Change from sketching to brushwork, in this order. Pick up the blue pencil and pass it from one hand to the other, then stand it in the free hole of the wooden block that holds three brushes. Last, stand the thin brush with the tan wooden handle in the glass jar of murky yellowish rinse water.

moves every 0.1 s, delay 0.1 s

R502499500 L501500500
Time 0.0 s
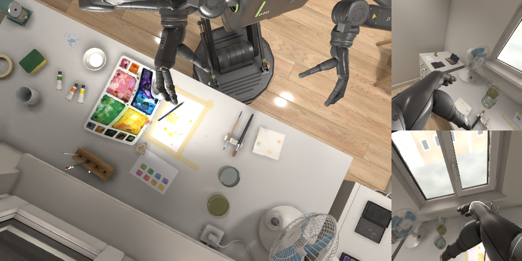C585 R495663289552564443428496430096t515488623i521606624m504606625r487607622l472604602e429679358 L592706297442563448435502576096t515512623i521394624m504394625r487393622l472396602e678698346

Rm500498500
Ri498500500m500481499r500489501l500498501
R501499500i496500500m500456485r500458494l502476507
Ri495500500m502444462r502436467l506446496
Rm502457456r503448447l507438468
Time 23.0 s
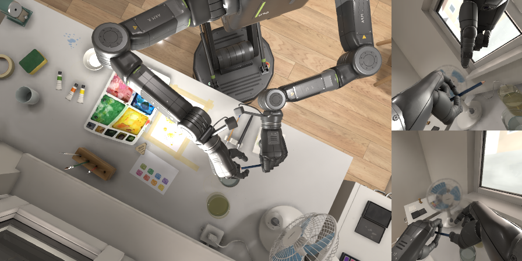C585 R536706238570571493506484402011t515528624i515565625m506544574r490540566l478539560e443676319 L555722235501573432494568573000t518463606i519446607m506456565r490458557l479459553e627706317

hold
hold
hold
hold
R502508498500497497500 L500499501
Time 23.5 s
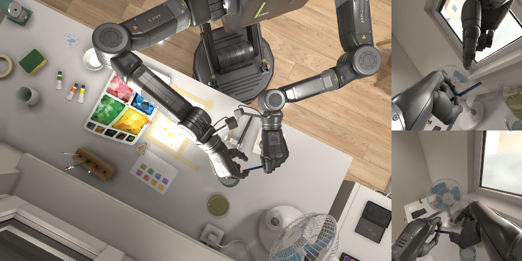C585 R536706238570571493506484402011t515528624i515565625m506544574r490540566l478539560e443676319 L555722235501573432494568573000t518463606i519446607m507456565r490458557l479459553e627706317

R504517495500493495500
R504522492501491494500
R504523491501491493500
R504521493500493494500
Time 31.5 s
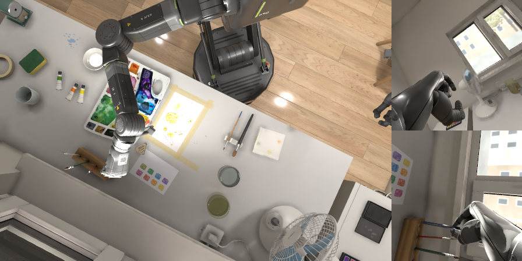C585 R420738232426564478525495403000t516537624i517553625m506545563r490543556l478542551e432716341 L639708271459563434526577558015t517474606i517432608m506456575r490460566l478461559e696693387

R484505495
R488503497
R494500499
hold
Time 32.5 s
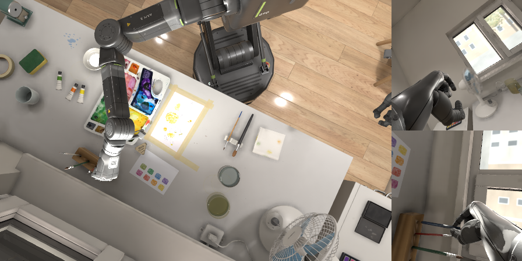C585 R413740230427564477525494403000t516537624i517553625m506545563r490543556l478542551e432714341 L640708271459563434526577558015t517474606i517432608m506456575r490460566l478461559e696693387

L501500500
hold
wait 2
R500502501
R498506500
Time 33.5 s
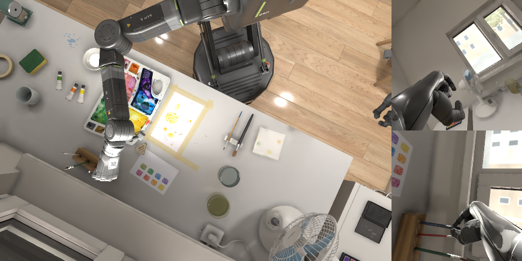C585 R412744229426564477525495403000t515537624i517554625m506545563r490543556l478542551e432713340 L640708271459563434526577558015t517474606i517432608m506456575r490460566l478461559e696693387

R498501499
R498501499
R498501498
R498501498
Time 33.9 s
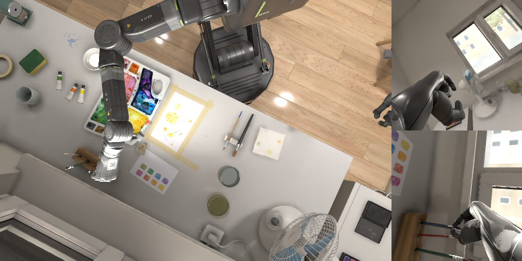C585 R410746228426564477525494403000t515537624i517554625m506545563r490543556l478542551e432712339 L640708271459563434526577558015t517474606i517432608m506456575r490460566l478461559e696693387

R498502498
R498502499
R500503500
R502503501
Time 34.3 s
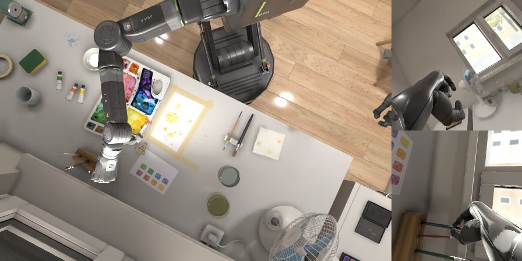C585 R409747227427564477525495403000t515537624i517554625m506545563r490543556l478542551e432711339 L640708271459563434526577558015t517474606i517432608m506456575r490460566l478461559e696693387

R502502501
hold
hold
hold
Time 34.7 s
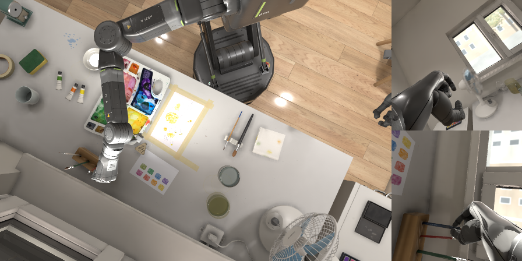C585 R410749227427564477525495403000t515537624i517554625m506545563r490543556l478542551e432712339 L640708271459563434526577558015t517474606i517432608m506456575r490460566l478461559e696693387

R499504501500500498500
R497511500501500496500
R497515500501500496500
R499514500501500498500
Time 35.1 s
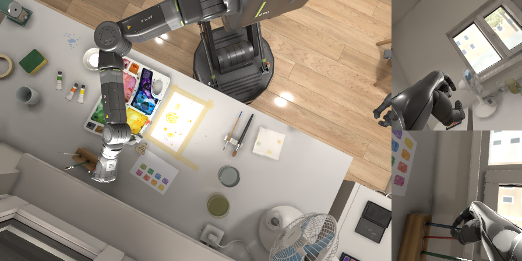C585 R409752227429567478525494403000t515537624i517554625m506545563r490543556l478542551e432712338 L640708271459563434526577558015t517474606i517432608m506456575r490460566l478461559e696693387

R500513501
R501509500
R501505501
hold
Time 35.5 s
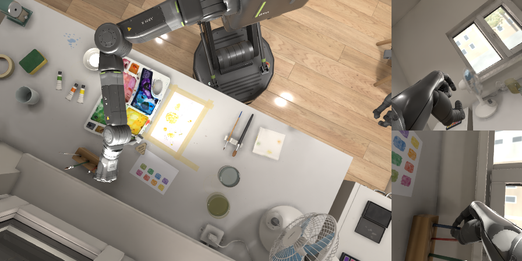C585 R408758227430568478525495403000t515537624i517554625m506545563r490543556l478542551e432711337 L640708271459563434526577558015t517474606i517432608m506456575r490460566l478461559e696693387

R501500501
hold
R500500500500500499500t502512496i502489496
Rt501504499i501496499
Rt500499500i500501500
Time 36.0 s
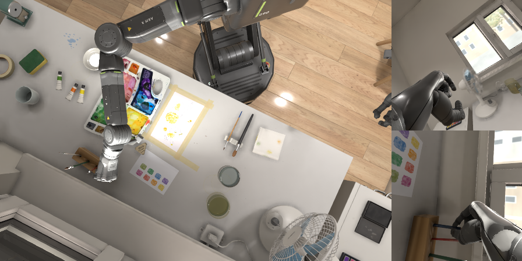C585 R408758227430568478525495403000t515537624i517554625m506545563r490543556l478542551e432711337 L640708271459563434526577558015t517474606i517432608m506456575r490460566l478461559e696693387

hold
Rt501498500i500501500
Rt501498500i500502500
R501498501t501495500i499506500m500500502r500499501l500499501
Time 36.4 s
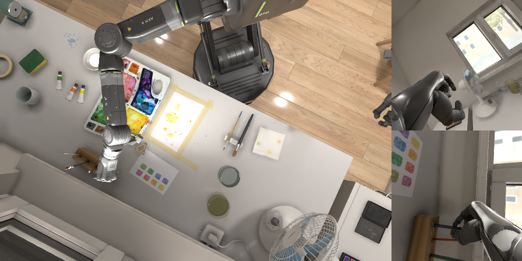C585 R408758227430568478525495403000t515535624i517556626m506545563r490543556l478542551e432711337 L640708271459563434526577558015t517474606i517432608m506456575r490460566l478461559e696693387

Rt500495500i499507500r500499502
Rt500497500i499505500m500499507r500498506l501498505
Rm500497506r500499504l501499504
R502498501m500499507r500499507
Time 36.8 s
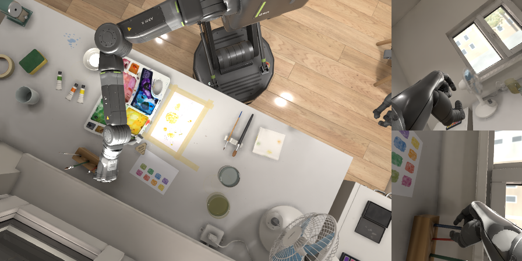C585 R408758227430568478525495403008t515531624i516562626m507544567r490541560l478540554e432712337 L640708271459563434526577558015t517474606i517432608m506456575r490460566l478461559e696693387

R508496503m500500505l501499503
R516494505r500499504
R524491508r500500502l500499503
R530486510m500500501r500500501
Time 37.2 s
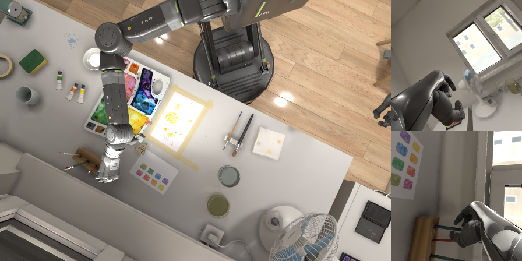C585 R413757228430568478525495403007t515531624i516562626m507543573r490540565l479539558e432714340 L640708271459563434526577558015t517474606i517432608m506456575r490460566l478461559e696693387

R534479511
R535473511e499499503
R532472510e499496500
R528473509e499495499
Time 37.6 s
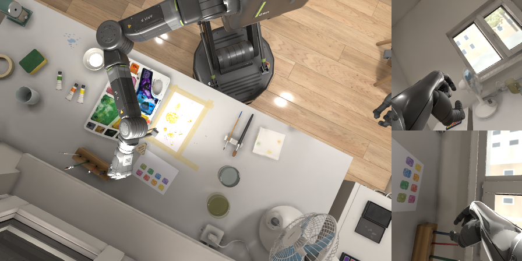C585 R427748233430568478525494403007t515531624i516562626m507543574r490540566l478539559e432715341 L640708271459563434526577558015t517474606i517432608m506456575r490460566l478461559e696693387

R522477507
R516483505
R509491503
hold
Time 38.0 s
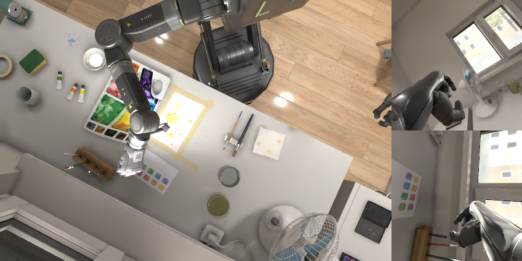C585 R435740236430568478525494403007t515531624i516562626m507543574r490540566l478539559e432714341 L640708271459563434526577558015t517474606i517432608m506456575r490460566l478461559e696693387

hold
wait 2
Ri500501500
Rt500496501i499507501
Rt499483503i498521503
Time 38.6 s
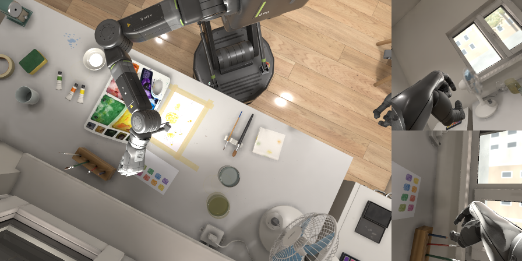C585 R436739236430568478525495403009t515530624i516564626m507543574r490540566l478539559e432714340 L640708271459563434526577558015t517474606i517432608m506456575r490460566l478461559e696693387

Rt500468501i499534500
Rt500463498i500535497
Rt500472496
Rt500485497
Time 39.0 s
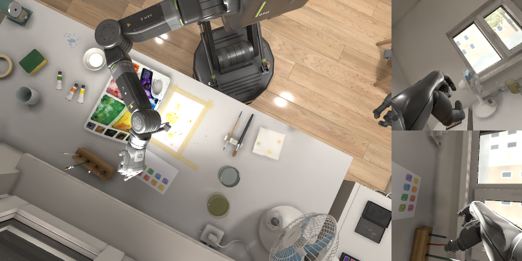C585 R436739236430568478525495403064t515493625i515600625m507543574r490540566l478539559e432714340 L640708271459563434526577558015t517474606i517432608m506456575r490460566l478461559e696693387

hold
hold
R509508506502499499500t500502501i500497501
R518519511504497498500t500508501i500491501
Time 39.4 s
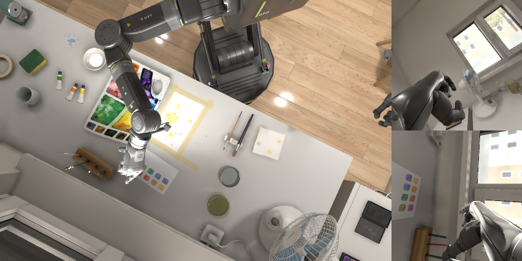C585 R437741237431569479525496403070t515488623i515603625m507543574r490540566l478539559e432714341 L640708271459563434526577558015t517474606i517432608m506456575r490460566l478461559e696693387

R524528515506496496500t500511501i500488501
R528532517508496495500t500514501i500489498
R533533519508495495500i500490491e500500501
R537530519508494495500i500489484e500497498
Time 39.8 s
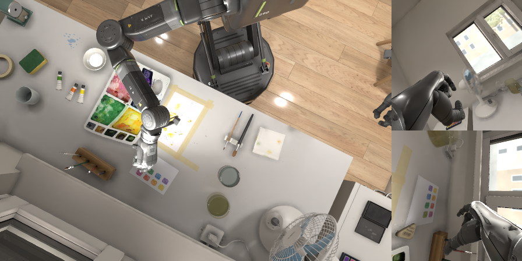C585 R450755244437575482532504405047t515503626i515587623m507543574r490540566l478539559e432716342 L640708271459563434526577558015t517474606i517432608m506456575r490460566l478461559e696693387

R540528518507493495500t500501497i501490484e500494495
R542525517506493494500t501504493i502490490
R544522517506492494500t501510486i502490497
R546519517506491494500t500511484i501489500
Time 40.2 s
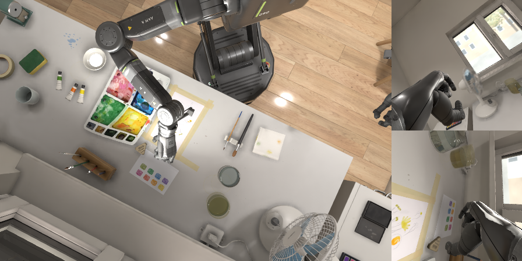C585 R468767251445582483542510410034t516509619i517574608m507543574r490540566l478539559e432713339 L640708271459563434526577558015t517474606i517432608m506456575r490460566l478461559e696693387

R547516517506491494500t500510487i501489500
R548513517505490494500t501509494i501495500
R549510517504489494500t501509498i500496500
R549507518504489494500t501511500i500498500
